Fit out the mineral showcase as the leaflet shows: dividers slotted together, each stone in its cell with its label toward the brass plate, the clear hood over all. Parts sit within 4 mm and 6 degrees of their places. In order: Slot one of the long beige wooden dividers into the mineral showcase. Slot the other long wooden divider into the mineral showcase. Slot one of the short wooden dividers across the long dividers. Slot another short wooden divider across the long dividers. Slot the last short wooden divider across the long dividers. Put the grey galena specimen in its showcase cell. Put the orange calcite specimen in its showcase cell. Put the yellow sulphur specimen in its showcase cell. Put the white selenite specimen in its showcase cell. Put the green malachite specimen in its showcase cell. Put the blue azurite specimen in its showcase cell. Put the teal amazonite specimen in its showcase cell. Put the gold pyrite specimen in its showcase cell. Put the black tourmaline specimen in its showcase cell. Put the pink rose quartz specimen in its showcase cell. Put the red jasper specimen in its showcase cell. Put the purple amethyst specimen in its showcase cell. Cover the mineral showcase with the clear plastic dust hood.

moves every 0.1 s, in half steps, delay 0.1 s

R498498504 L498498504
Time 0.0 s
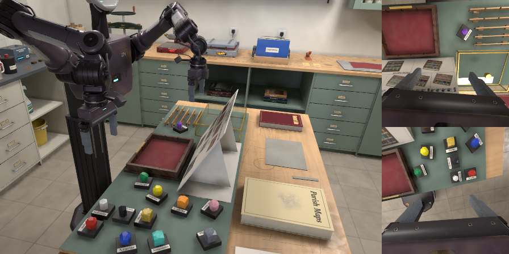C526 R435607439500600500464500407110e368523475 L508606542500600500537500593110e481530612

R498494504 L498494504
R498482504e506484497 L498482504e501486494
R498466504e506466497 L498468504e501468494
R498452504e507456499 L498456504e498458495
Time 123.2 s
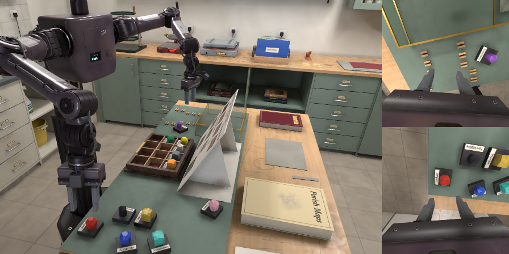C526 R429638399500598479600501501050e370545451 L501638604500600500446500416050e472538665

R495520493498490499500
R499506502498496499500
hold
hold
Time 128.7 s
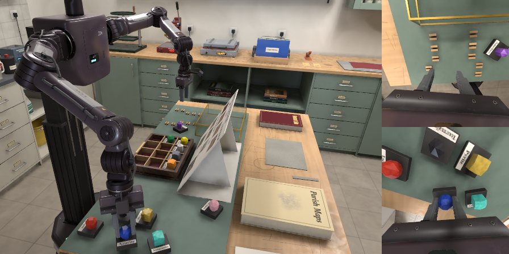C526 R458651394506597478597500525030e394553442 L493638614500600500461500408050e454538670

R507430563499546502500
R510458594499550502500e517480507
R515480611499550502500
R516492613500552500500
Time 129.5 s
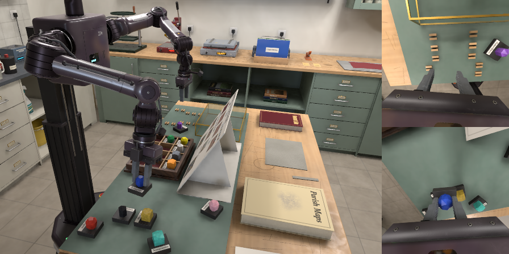C526 R464638434489597480588500453030e401545445 L493638614500600500461500408050e454538670

R516496613500552500500e564474542
R514498612500552500500e562478545
R514498612500550500500e558488545
R515496611500550500500e553494545
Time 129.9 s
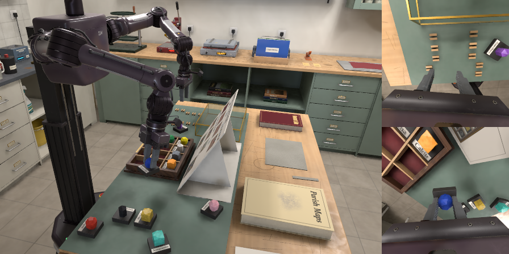C526 R467638459482597485563499422030e413539454 L493638614500600500461500408050e454538670

R514498612502552501500e551492548
R514498612502552501500e549492552
R517496612500550500500e544498549
R517498612500550500500e541500550
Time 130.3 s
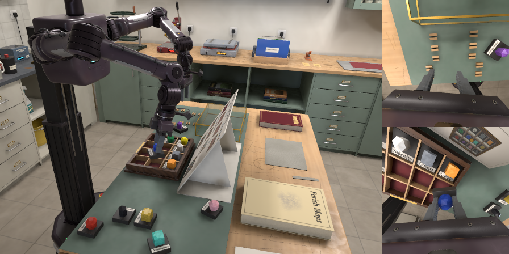C526 R471637484477597493528500404030e423536464 L493638614500600500461500408050e454538670

R516500609500550500500e538506548
R514502603500548500500e533516543
R510514585500542500500e528526533
R510526562501534498500e523532529
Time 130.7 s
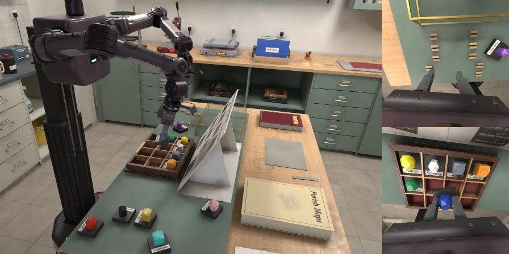C526 R475638508476597501492499400030e431538473 L493638614500600500461500408050e453538670

R503530536501524498500
R500526513501514498500
R497514501
hold
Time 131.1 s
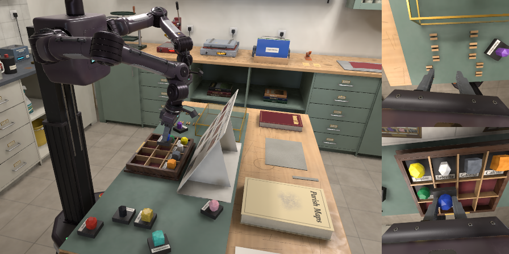C526 R476644515477597505476500403030e434543477 L493638614500600500461500408050e454538670

R496498498500500500500
hold
hold
R497502494
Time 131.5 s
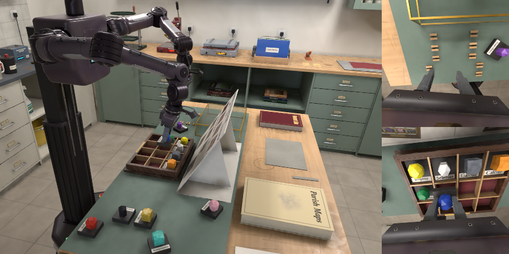C526 R476644515477597505476500403030e434544476 L493638614500600500461500408050e453538670

R496506491
R497510494
R497514496
R496522498
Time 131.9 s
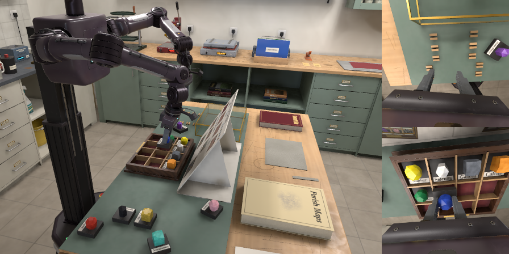C526 R476646514477597505476500403030e434544476 L493638614500600500461500408050e454538670

R498526499
R498526499
R496524500
R496516498
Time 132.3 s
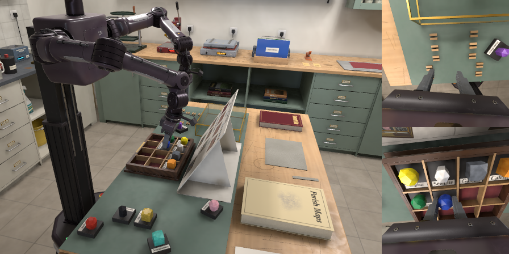C526 R476653514477597505476499403030e435548477 L493638614500600500461500408050e454538670

R496508498
hold
R496502500
hold
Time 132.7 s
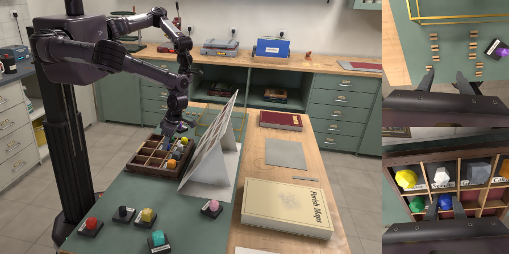C526 R476654514478597505476499403030e435550477 L493638614500600500461500408050e454538670

R496500500502500501500
hold
R496502500502500501510
R496502500500500500506
hold
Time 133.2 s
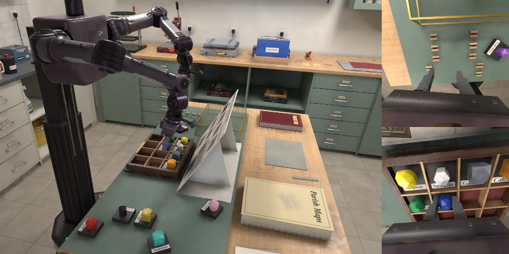C526 R476654514477597505476500403030e435550477 L493638614500600500461500408050e454538670

hold
R498496499
R504478497
R507454495502498501514
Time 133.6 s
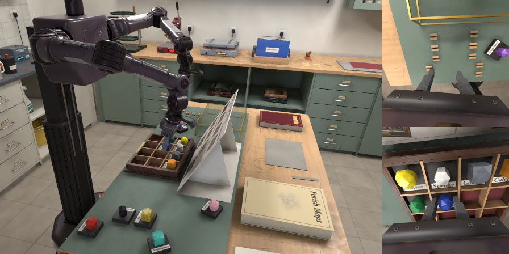C526 R476654514477597505476499403036e435550478 L493638614500600500461500408050e454538670

R513426493501486503500e505452516
R517406486501472503500e507434529
R515410460500460504500e504428534
R509428430500452504500e500436530
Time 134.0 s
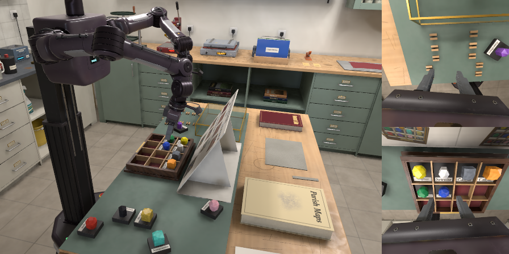C526 R480637511475597502491500400050e435540480 L493638614500600500461500408050e453538670

R503458406500448504500e498460517
R497484392499448506500e498482508
R492500384499446506500e499494502
R491508386497446505500e495500493
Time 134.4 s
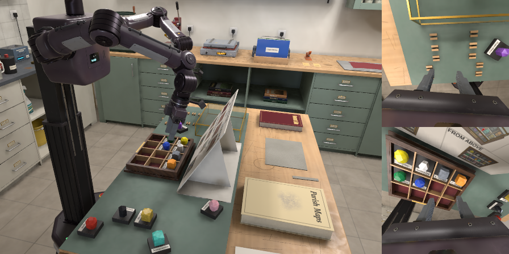C526 R481629490472596491530500405050e434529482 L493638614500600500461500408050e454538670

R490510388496446503500
R490510388496446503500e492510477
R490512388495446504500e489524466
R490514388495446504500e485530460
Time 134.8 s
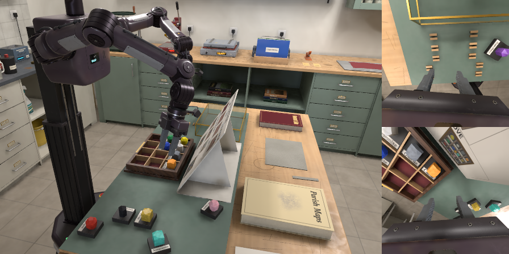C526 R480632465476595478566500425050e431528477 L493638614500600500461500408050e453538670

R492514389496448503500e479532455
R494514390496448503500e473530453
R494512390495446502500e468532451
R493512391493446501500e463532450
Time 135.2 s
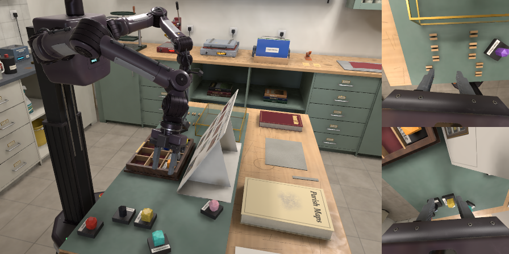C526 R479635440484593467591500458050e425534466 L493638614500600500461500408050e453538670

R495512392493446501500e458532452
R496512393496446500500e459536455
R496512393496446500500e452534458
R496514398494448499500e452538463
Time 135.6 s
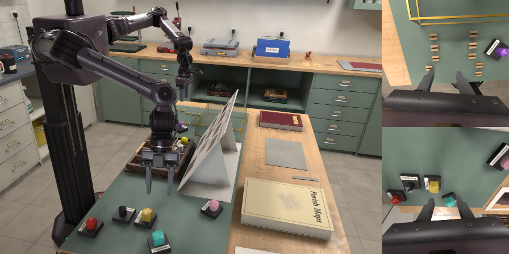C526 R479638415499592460600501498050e415540455 L493638614500600500461500408050e453538670

R497522417495456497500e462538473
R498530440496464498500e479540484
R502528467496472498500e485536490
R504524489497482496500e492526493
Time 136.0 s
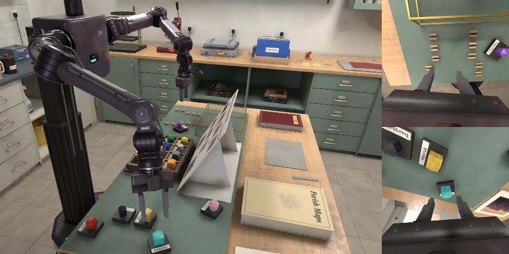C526 R478644398512590458596501529050e406548448 L493638614500600500461500408050e454538670

R500512500499492497500e502514501
Re507506504
R498496504
hold
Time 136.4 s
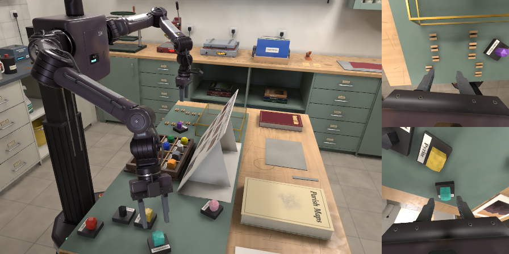C526 R479647397515590459594500535050e404551447 L493638614500600500461500408050e453538670

R497502501
R501516494500498500500
R505530487
R506536485
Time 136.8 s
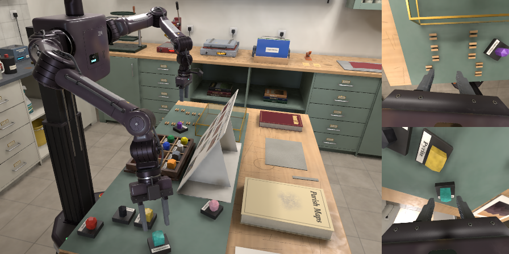C526 R479649396515590459594500535050e405552447 L493638614500600500461500408050e453538670

R505534487
R502524492
R500512496
hold
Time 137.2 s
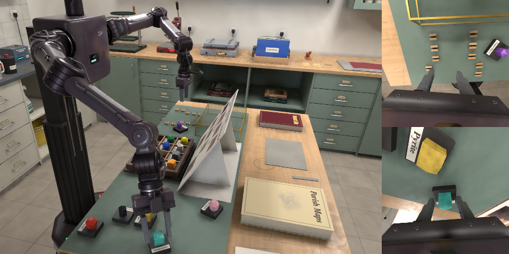C526 R481656393515590459594500535050e409558450 L493638614500600500461500408050e453538670

hold
R496498503500500500460
R496498503500500500460
R496498503500500500460
R497496501498500499460
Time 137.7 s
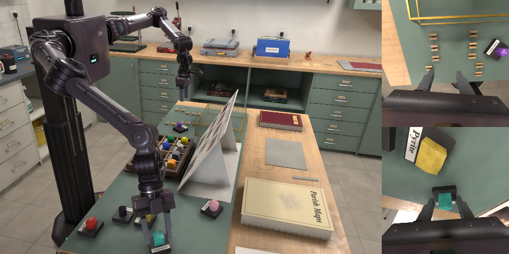C526 R481657393515590459594500535047e410559451 L493638614500600500461500408050e453538670

R497496501498500499468
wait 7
R496496503
hold
hold
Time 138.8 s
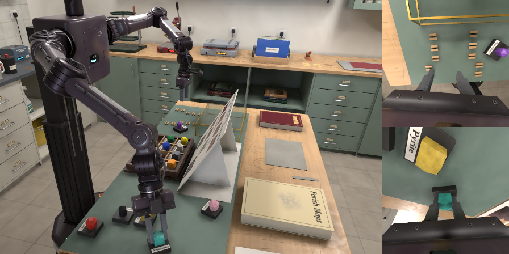C526 R481657392516590459594500535027e410559450 L493638614500600500461500408050e453538670

R496476503500502500500
R494452506500506500500
R482436520500524500500
R465432540500544500500
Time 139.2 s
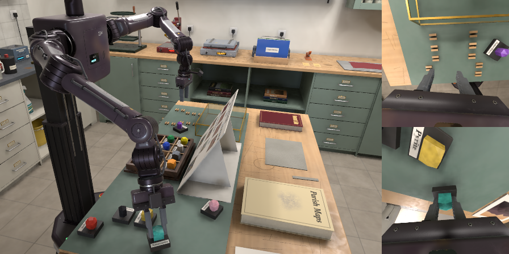C526 R480650393514590458595500531027e408556449 L493638614500600500461500408050e453538670

R448448563502554501500
R439470583501558503500
R446484596499558502500
R458490602499558502500e533494518 Le506502494
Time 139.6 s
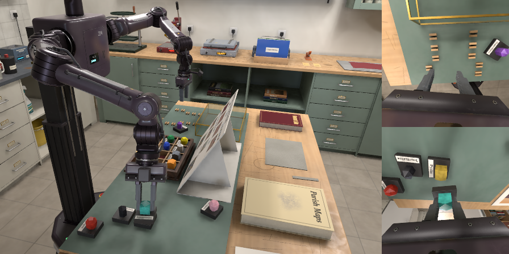C526 R469641408496590456600499491027e404550447 L493638614500600500461500408050e453538670

R470494609501560503500e553484533
R482494613502558501500e569472544
R490494615502558501500e576462557
R495492613499560502500e575460568
